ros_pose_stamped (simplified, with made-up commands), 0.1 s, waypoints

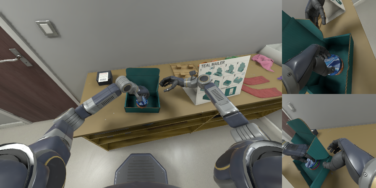R 555 -161 937, -23 79 -56, 96 28 0, 48, tips 15 16 125, 21 81 125, 4 77 125, -12 78 121, -27 78 110. L 501 -18 866, 0 1 -100, -58 82 1, 41, tips 15 -20 125, 21 -76 125, 4 -77 125, -13 -77 122, -27 -79 109. Base. Head -1 51. Camera 110 -1 1413, 63 -1 -78, -1 -100 0
right_pose: {position: {x: 0.5551, y: -0.1614, z: 0.9368}, orientation: {x: -0.531, y: -0.706, z: -0.280, w: 0.376}}
right_gripper: {position: 0.0479}
right_thumb: {thumb_x: 0.0151, thumb_y: 0.0162, thumb_z: 0.1246}
right_index: {index_x: 0.0209, index_y: 0.0811, index_z: 0.1251}
right_middle: {middle_x: 0.0043, middle_y: 0.0770, middle_z: 0.1251}
right_ring: {ring_x: -0.0122, ring_y: 0.0778, ring_z: 0.1210}
right_little: {little_x: -0.0272, little_y: 0.0780, little_z: 0.1096}
left_pose: {position: {x: 0.5010, y: -0.0177, z: 0.8664}, orientation: {x: 0.304, y: -0.953, z: -0.004, w: 0.001}}
left_gripper: {position: 0.0413}
left_thumb: {thumb_x: 0.0150, thumb_y: -0.0200, thumb_z: 0.1248}
left_index: {index_x: 0.0211, index_y: -0.0758, index_z: 0.1253}
left_middle: {middle_x: 0.0036, middle_y: -0.0767, middle_z: 0.1254}
left_ring: {ring_x: -0.0126, ring_y: -0.0773, ring_z: 0.1218}
left_little: {little_x: -0.0274, little_y: -0.0791, little_z: 0.1088}
base: {forward: 0.0000, left: 0.0000, turn_left: 0.000}
head: {pan: -0.009, tilt: 0.888}

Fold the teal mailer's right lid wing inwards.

right_pose: {position: {x: 0.5543, y: -0.1798, z: 0.9465}, orientation: {x: -0.541, y: -0.715, z: -0.294, w: 0.332}}
right_gripper: {position: 0.0585}
right_thumb: {thumb_x: 0.0150, thumb_y: 0.0100, thumb_z: 0.1243}
right_index: {index_x: 0.0210, index_y: 0.0836, index_z: 0.1254}
right_middle: {middle_x: 0.0044, middle_y: 0.0839, middle_z: 0.1254}
right_ring: {ring_x: -0.0127, ring_y: 0.0836, ring_z: 0.1219}
right_little: {little_x: -0.0269, little_y: 0.0835, little_z: 0.1096}
left_pose: {position: {x: 0.4811, y: -0.0135, z: 0.8929}, orientation: {x: 0.305, y: -0.952, z: 0.002, w: 0.001}}
left_gripper: {position: 0.0670}
left_thumb: {thumb_x: 0.0150, thumb_y: -0.0021, thumb_z: 0.1248}
left_index: {index_x: 0.0210, index_y: -0.0930, index_z: 0.1253}
left_middle: {middle_x: 0.0036, middle_y: -0.0930, middle_z: 0.1253}
left_ring: {ring_x: -0.0126, ring_y: -0.0920, ring_z: 0.1218}
left_little: {little_x: -0.0275, little_y: -0.0944, little_z: 0.1073}
base: {forward: 0.0003, left: 0.0006, turn_left: -0.001}
head: {pan: -0.021, tilt: 0.887}
